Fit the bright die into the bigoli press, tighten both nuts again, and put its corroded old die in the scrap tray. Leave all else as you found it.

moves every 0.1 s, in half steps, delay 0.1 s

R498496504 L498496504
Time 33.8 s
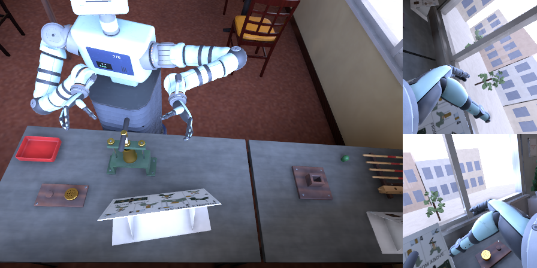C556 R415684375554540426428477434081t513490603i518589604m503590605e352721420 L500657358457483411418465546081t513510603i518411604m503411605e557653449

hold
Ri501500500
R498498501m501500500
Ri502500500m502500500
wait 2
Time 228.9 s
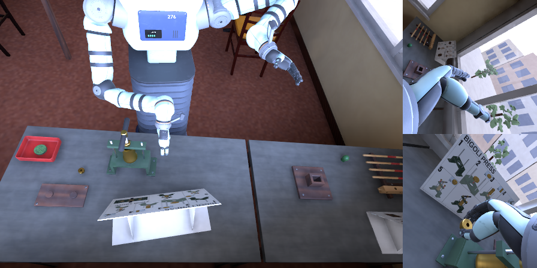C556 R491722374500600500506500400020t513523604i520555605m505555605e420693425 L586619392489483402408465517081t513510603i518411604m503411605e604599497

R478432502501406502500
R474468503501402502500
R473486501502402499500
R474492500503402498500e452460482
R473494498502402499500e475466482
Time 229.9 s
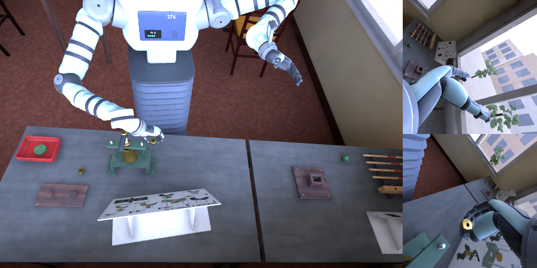C556 R478707374500600499596501528020t513523604i520555605m505555605e399671408 L586619392489483402408465517081t513510603i518411604m503411605e604600497

R477494500503402500500
R474494500501402502500
R474494500500402500500
R476494502500402500500
R476496502500406503500
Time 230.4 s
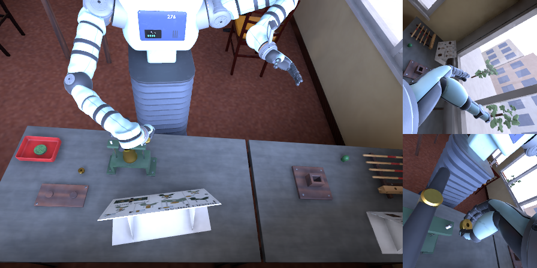C556 R472706374501600500534500594020t513523604i520555605m505555605e414661400 L586619392489483402408465517081t513510603i518411604m503411605e604599497

R477496500500414503500e537454483
R483496501500434500500e524456486
R486494501500458500500e511470491
R491494502500478500500
hold
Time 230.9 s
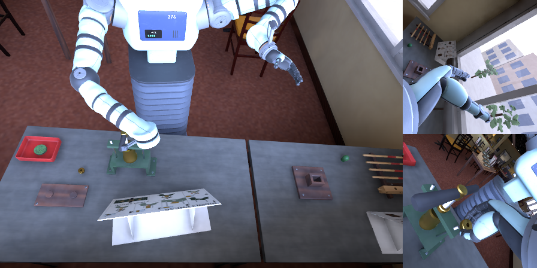C556 R467706374500600500466500594020t513523604i520555605m505555605e421651396 L586619392489483402408465517081t513510603i518411604m503411605e604599497

hold
hold
R497506502
R498512504
R498512504e506500501
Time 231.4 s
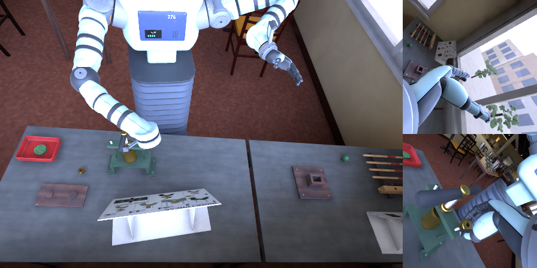C556 R467707374500600500464500593020t513523604i520555605m505555605e422651396 L586619392489483402408465517081t513510603i518411604m503411605e604600497

R497508502e506494498
R497504502498500501500
R497504502
R498504501
R498502501t499516495
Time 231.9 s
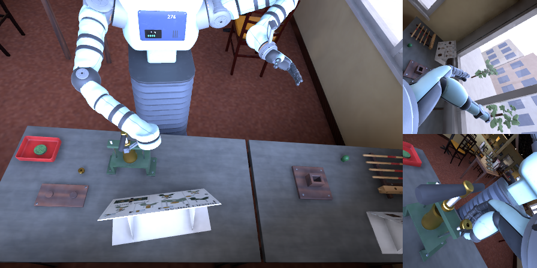C556 R467710374499600500464500593020t513523604i520555605m505555605e422651396 L586619392489483402408465517081t513510603i518411604m503411605e604599497

R497500502
hold
hold
R498502501
R498506501
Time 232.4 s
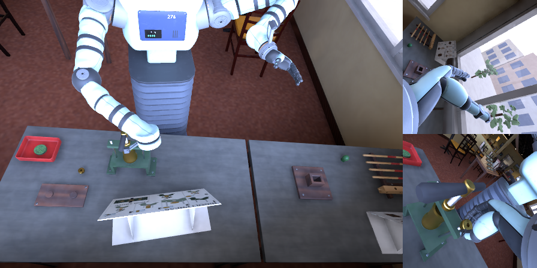C556 R467711374500600500464500593020t512523604i520555605m505556605e423652397 L586619392489483402408465517081t513510603i518411604m503411605e604599497

R498508501
R498508501500504500500
R498504501500528500500
R498500501499554498500
R500498503499576498500
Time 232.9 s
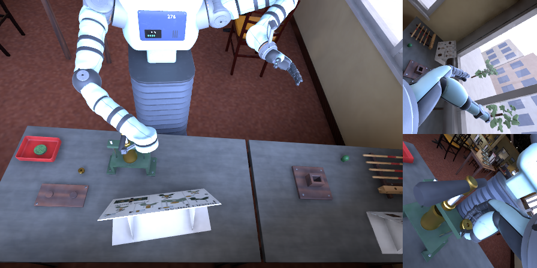C556 R467713374499600500478500597020t512523604i520555605m505556605e422654397 L586619392489483402408465517081t513510603i518411604m503411605e604599497

R500498503500590500500
R498498501502596499500
R498498501500598497500
R498498501499598498500
R498500501499598498500t501516495
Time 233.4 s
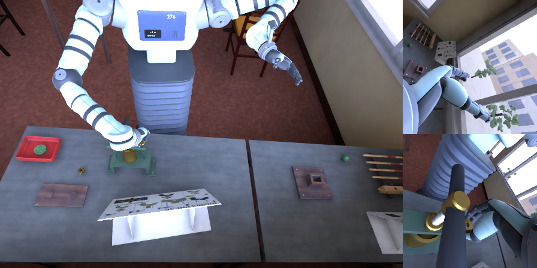C556 R467713375499600500560500580020t512523604i520555605m505556605e404658400 L586619392489483402408465517081t513510603i518411604m503411605e604599497

R500500500499598498500
R500498500500596500500
R497500500500596500500
R497500500499598498500
R498500501499598498500
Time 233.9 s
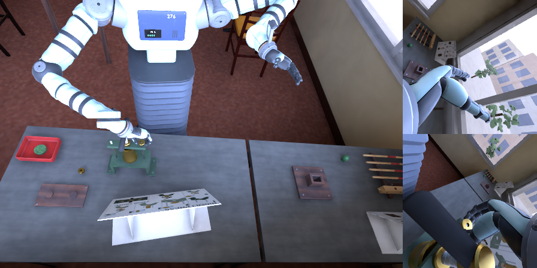C556 R467713375499600500600501499020t513523604i520555605m505555605e384660409 L586619392489483402408465517081t513510603i518411604m503411605e604599497

R498500501499596498500
R498500501499596498500e496538521
R498498501499598498500
R497498500498598501500
R497500500498598501500
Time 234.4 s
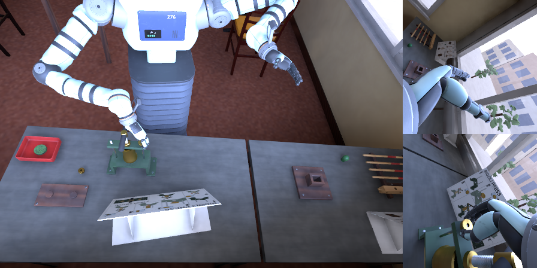C556 R467713375501600501567500426020t512523604i520554605m505555605e380665414 L586619392489483402408465517081t513510603i518411604m503411605e604599497

R498500501498598501500
R498498501498598501500
R497498502498584504500t502517495
R497498502498566504500
R497498502500536503500
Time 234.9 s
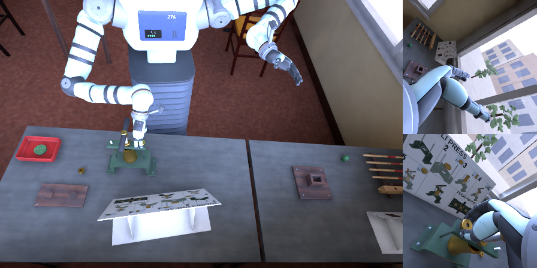C556 R467713374501600500478500402020t512523604i520554605m505555605e398681416 L586619392489483402408465517081t513510603i518411604m503411605e604599497

R497498502500512503500
hold
hold
Rt502513497i499495499m500493497
R497498500t500504499i500498500m500497499
Rt500499500i500501500m500501500
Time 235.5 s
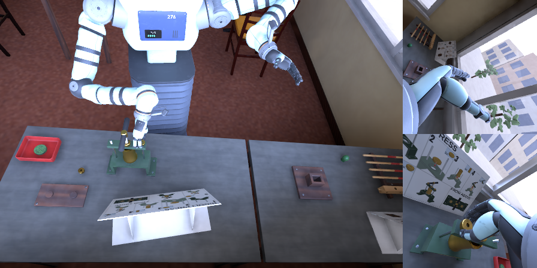C556 R467713374500600499468500405020t512523604i520554605m505555605e404685418 L586619392489483402408465517081t513510603i518411604m503411605e604599497

R496498501500496500500t500499500
R497498502500472500500t500499500i500502500m500502500
R498498501500444500500t500498500i500503500m500503500
R496498501502420499500t499497500i500504500m500504500
R496498501502404499500i500502500m500503500
R497496502500396500500m500502500
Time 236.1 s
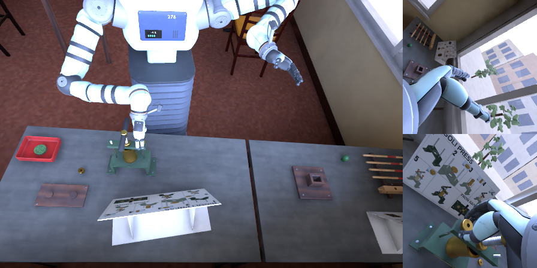C556 R467714374500600500505500400028t512519604i520558605m505559605e393677415 L586619392489483402408465517081t513510603i518411604m503411605e604599497

R497496502502396499500t500499500i500501500
R498496501503396498500t501500500
R498496501503396498500i500502500
R499494498500398497500
R499494498500398497500
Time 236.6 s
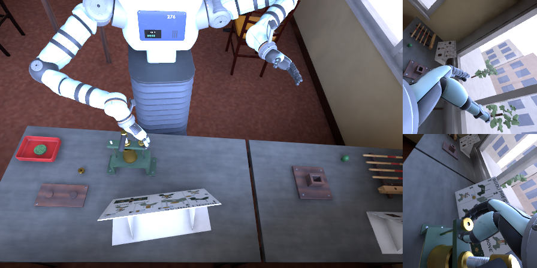C556 R467714375498600501586502449031t512517604i520560605m505561605e379660412 L586619392489483402408465517081t513510603i518411604m503411605e604599497

R499496498500398497500
R500496500503396498500
R501494502503396498500
R502494503502396499500
R502496503500396500500
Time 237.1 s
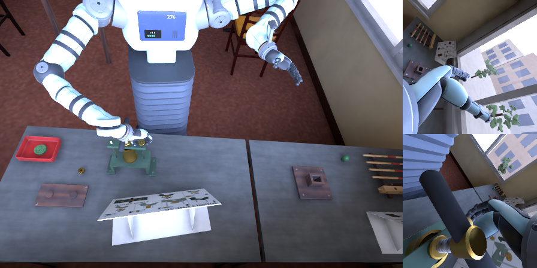C556 R466714374499600500594501533031t513517604i520561605m505561605e390658405 L586619392489483402408465517081t513510603i518411604m503411605e604599497

R501496502500398500500
R500496503501396502500
R500496503501396502500
R500496503498396501500
R500496503498396501500
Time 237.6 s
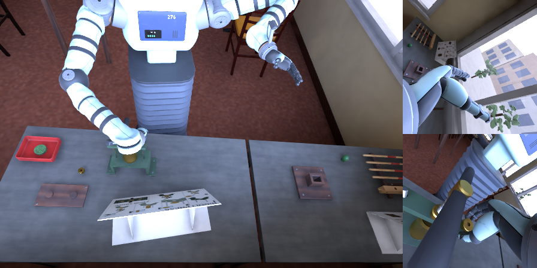C556 R467714374501600501516499599031t513517604i520561605m505561605e413655398 L586619392489483402408465517081t513510603i518411604m503411605e604600497

R500496503498398501500
R500496503498398501500e543478496
R498496501498396501500e532464492
R498496501500396503500e521466494
R497496502500398503500e502478496
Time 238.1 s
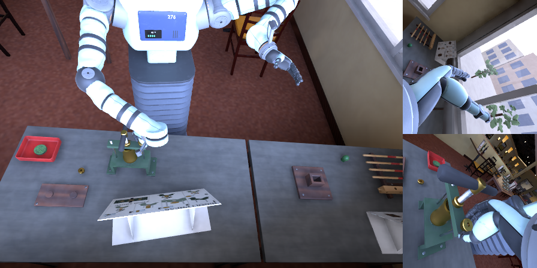C556 R467713374501600500427501568031t513517604i520561605m505561605e427650396 L586619392489483402408465517081t513510603i518411604m503411605e604599497

R497496502500398500500e489492496
R498498501500398500500
R497498502500402500500
R497498502500416500500
R498498501500434500500
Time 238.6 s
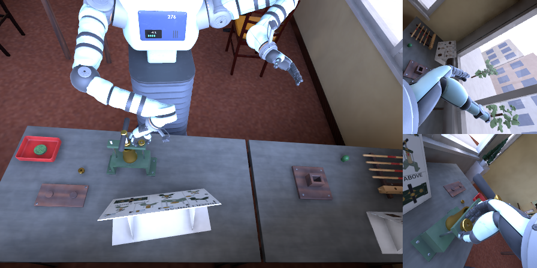C556 R467713374500600500403500477031t513517604i520561605m505561605e421650396 L586619392489483402408465517081t513510603i518411604m503411605e604599497

R498498501500462500500
hold
hold
hold
R497498502
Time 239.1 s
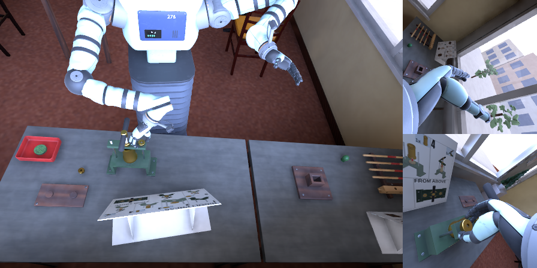C556 R467713374500600500415500448031t513517604i520561605m505561605e416656398 L586619392489483402408465517081t513510603i518411604m503411605e604599497

hold
hold
R495498504
hold
hold
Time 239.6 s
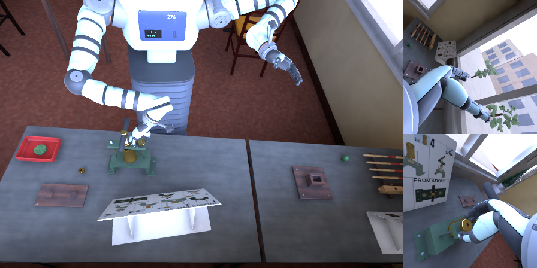C556 R467713374500600500414500448031t513517604i520561605m505561605e415656398 L586619392489483402408465517081t513510603i518411604m503411605e604599497

hold
Rt500505500i500496500m500495500
hold
Rt500505500m500495500
R497498500t500499500i500496500m500496500
R497498500t500499500
Rt500501500m500499500
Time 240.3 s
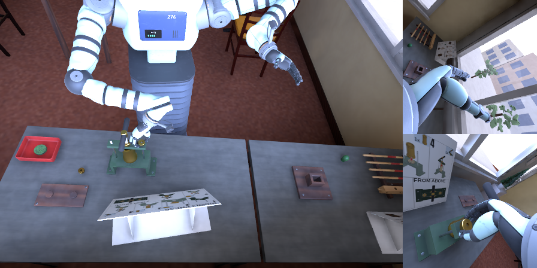C556 R467713374500600500414500448024t513520605i520557605m505556606e415656398 L586619392489483402408465517081t513510603i518411604m503411605e604599497

Rt501509499i499499500m500497499
Rt501516496i499497499m500494497
Rt502520494i499494498m500492496
hold
Ri499493498m500490497
hold
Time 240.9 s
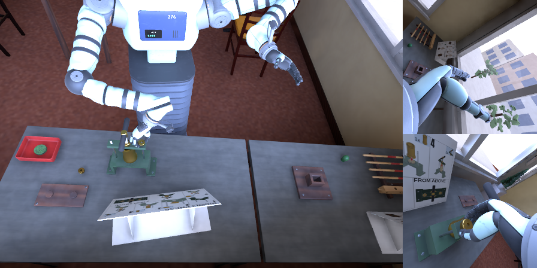C556 R467714374500600500414500448020t513523604i520554605m505555605e415656398 L586619392489483402408465517081t513510603i518411604m503411605e604599497

R496496501500514500500
R497498502500540500500
R498498501500568500500
R498496501500590500500
R497498502500600500500
